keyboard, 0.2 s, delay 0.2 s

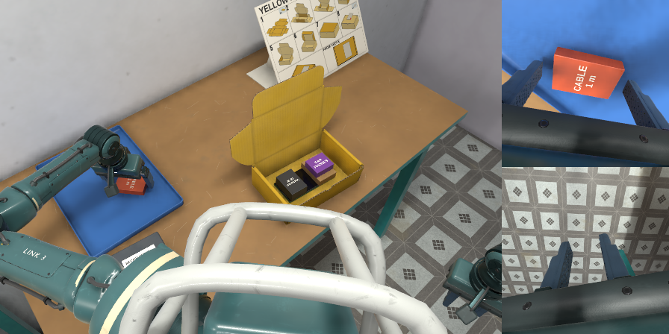R 406 784 278, 1 100 2, -83 0 56, 35. L -325 847 634, 2 98 21, -99 -1 12, 103. Base. Camera 879, 0 78 63, 100 1 0

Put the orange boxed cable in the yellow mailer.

L> f1
